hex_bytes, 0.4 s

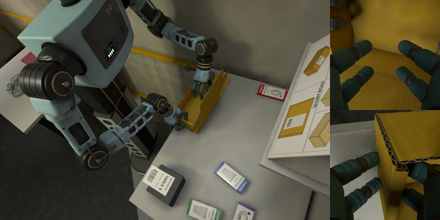R -99 819 445, 34 94 2, 54 -21 82, 4, tips 18 -12 127, 19 8 127, -19 9 127, -19 -10 128. L 6 737 544, -19 92 -34, 51 39 77, 29, tips 18 23 131, 19 -22 131, -19 -23 131, -19 23 131. Base. Camera 854, -19 82 54, 98 22 0

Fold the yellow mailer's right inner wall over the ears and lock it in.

7FC7F97FD800800800FFF80082A7E68007D87CD8007D97C08008297CC78647C9866557D383CBE3800800800800800800800800800800800800800800800
